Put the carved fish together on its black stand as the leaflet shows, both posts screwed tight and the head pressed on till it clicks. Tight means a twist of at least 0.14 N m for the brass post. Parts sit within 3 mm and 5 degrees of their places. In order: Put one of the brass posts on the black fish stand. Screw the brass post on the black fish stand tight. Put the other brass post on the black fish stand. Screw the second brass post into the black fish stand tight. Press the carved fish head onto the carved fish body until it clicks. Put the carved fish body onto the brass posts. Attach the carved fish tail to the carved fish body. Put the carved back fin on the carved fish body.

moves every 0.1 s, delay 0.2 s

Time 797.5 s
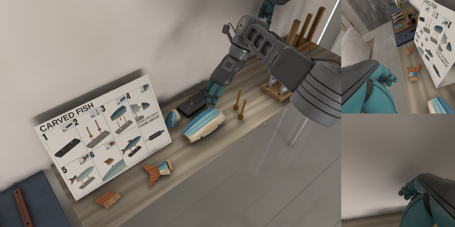C549 R603657525490599491499509600096t515488623i521606624m504606625r487607622e694606536 L538659416499599511564492576096t515512623i521394624m504394625r487393622e573590343

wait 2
Ri501500500r500489501
Ri502500500m501500500r500458494
Ri502500500m502500500r502437467
Rm502500500r503450448
Rr502479458
Rr501497480
Rr500499493
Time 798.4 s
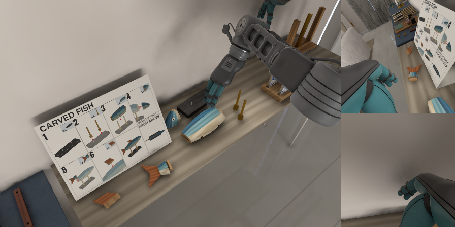C549 R603657525490599491499509600096t515488623i523605624m506606625r490540580e694606536 L538659416499599511564492576096t515512623i521394624m504394625r487393622e573590343

Rr500500495
hold
L501501501500501499500
L502503503501502497500
L502506506502502495500
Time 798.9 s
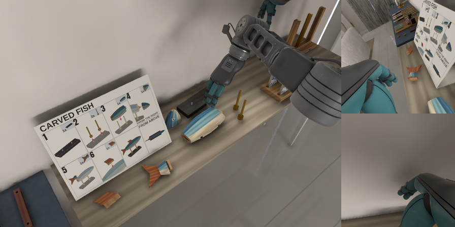C549 R603657525490599491499509600096t515488623i523606624m506606625r490540566e694606536 L538659416500599511565492576096t515512623i521394624m504394625r487393622e573591343

L503508508502503493500
L505510510502505491500
L507511512503506489500
L508513514505507487500
L509514516506508486500e491515502
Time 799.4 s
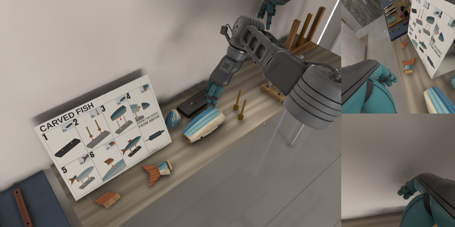C549 R603657525490599491499509600096t515488623i523606624m506606625r490540566e694606536 L541663420513598514568481571096t515512623i521394624m504394625r487393622e569596343

L511514518507508485500e490516503
L512514520508509483500e489519503
L513514521510510481500e489524502
L513514522512511480500e489528502
L514513523514511480500e490530502
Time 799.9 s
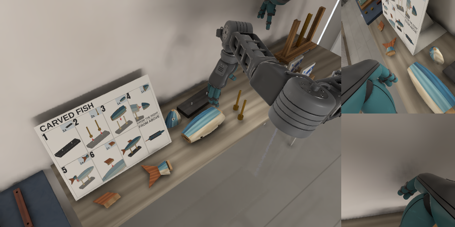C549 R603657525490599491499509600096t515488623i523606624m506606625r490540566e694606536 L548670430543588521568453556096t515512623i521394624m504394625r487393622e563606345

L513512524516510480500e492532500
L513509524519509479500e493536502
L513507523521509478500e496540499
L514505522523508476500
L516500520525506474500e501539499
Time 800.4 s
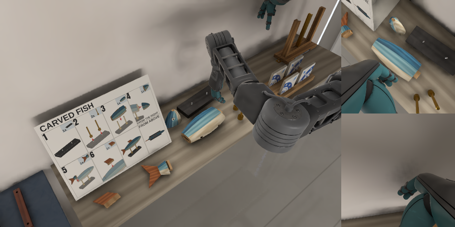C549 R603657525490599491499509600096t515488623i523606624m506606625r490540566e694606536 L557675442577556531550417524096t515512623i521394624m504394625r487393622e559625346

L519494516525504472500e503531500
L518489512523503471500e504529500
L517483510522502471500e505531501
L513479508522500471500e507530500
L508477505523499470500e508529501
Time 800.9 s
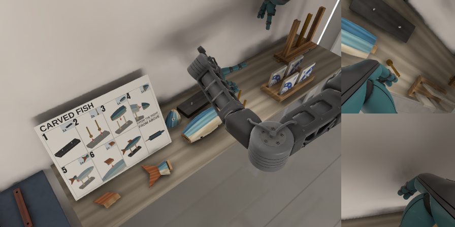C549 R603657525490599491499509600096t515488623i523606624m506606625r490540566e694606536 L567669451593495535502402480096t515512623i521394624m504394625r487393622e561644346

L500475503524497470500e508529503
L492476502524495470500e509530504
L485478499525493470500e510530505
L478481496525490470500e512529504
L471486494525487470500e514529504
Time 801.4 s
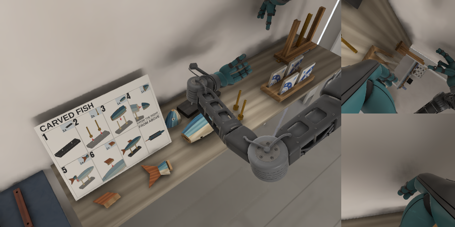C549 R603657525490599491499509600096t515488623i523606624m506606625r490540566e694606536 L566654453571433523457433440096t515512623i521394624m504394625r487393622e565660347

L464492492523484469500e515529505
L459498493519482466500e518530505
L458502502508483462500e522529502
L469501514495492463500e523523496
L483497521486502469500e520514491
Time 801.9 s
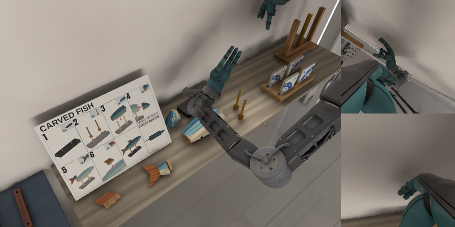C549 R603657525490599491499509600096t515488623i523606624m506606625r490540566e694606536 L545648450516401502457491410096t515512623i521394624m504394625r487393622e574675349

L492494522482507473500e517507489
L495493520482508474500e516503487
L496495516483507474500e516502487
L496498511484505474500e516502487
L496500505485503474500e516501486
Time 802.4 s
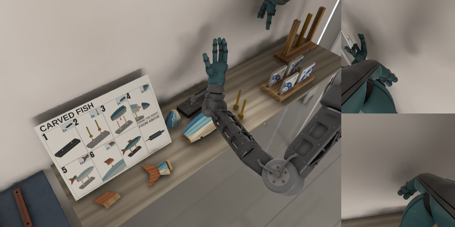C549 R603657525490599490499509600096t515488623i523606624m506606625r490540566e694606536 L535646462460414532449492414096t515512623i521394624m504394625r487393622e584680344

L497501500487501474500e516500486
L496502496488500473500e516499487
L494504490491498471500
L489507482495495466500
L481512473501494459500
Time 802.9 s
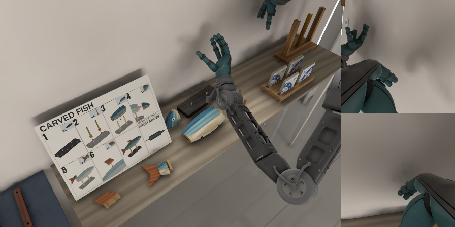C549 R603657525490599491499509600096t515488623i523606624m506606625r490540566e694606536 L531649462426453548445500416096t515512623i521394624m504394625r487393622e593680337

L476517468508494455500
L478519468512495457500
L482519471515496461500e524515504
L487518474516497465500e524516507
L491517477516498467500e523515507
